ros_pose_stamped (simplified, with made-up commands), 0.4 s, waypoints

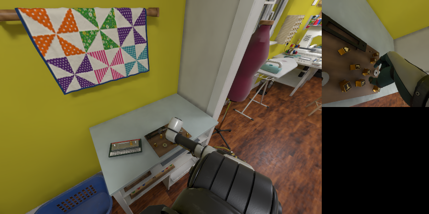R 353 -599 62, -19 -26 -94, 80 -60 0, 20, tips 16 23 125, 16 71 125, 7 43 74, -10 40 66, -22 39 60. Base. Head -50 39. Camera 46 -72 770, 51 -59 -63, -76 -65 0
pose: {position: {x: 0.3529, y: -0.5988, z: 0.0617}, orientation: {x: 0.881, y: 0.442, z: -0.148, w: 0.075}}
gripper: {position: 0.0196}
thumb: {thumb_x: 0.0155, thumb_y: 0.0226, thumb_z: 0.1249}
index: {index_x: 0.0155, index_y: 0.0711, index_z: 0.1254}
middle: {middle_x: 0.0067, middle_y: 0.0433, middle_z: 0.0744}
ring: {ring_x: -0.0102, ring_y: 0.0400, ring_z: 0.0660}
little: {little_x: -0.0217, little_y: 0.0388, little_z: 0.0598}
base: {forward: 0.0000, left: 0.0000, turn_left: 0.000}
head: {pan: -0.865, tilt: 0.674}

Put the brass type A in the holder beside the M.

pose: {position: {x: 0.3537, y: -0.5994, z: 0.0435}, orientation: {x: 0.879, y: 0.447, z: -0.150, w: 0.077}}
gripper: {position: 0.0115}
thumb: {thumb_x: 0.0145, thumb_y: 0.0296, thumb_z: 0.1239}
index: {index_x: 0.0145, index_y: 0.0671, index_z: 0.1253}
middle: {middle_x: 0.0067, middle_y: 0.0435, middle_z: 0.0740}
ring: {ring_x: -0.0102, ring_y: 0.0404, ring_z: 0.0652}
little: {little_x: -0.0213, little_y: 0.0393, little_z: 0.0594}
base: {forward: 0.0000, left: -0.0001, turn_left: 0.000}
